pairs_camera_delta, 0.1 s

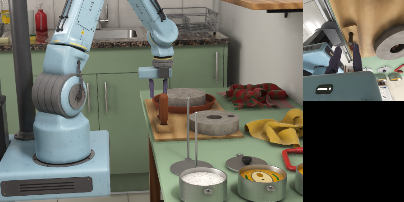R 38 -25 1644, 2 97 25, 100 -4 7, 30. Camera 1285, -2 -97 -26

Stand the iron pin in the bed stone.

position x=+1 y=+20 z=+4 rotation rx=+0.1 ry=-0.2 rz=-0.1
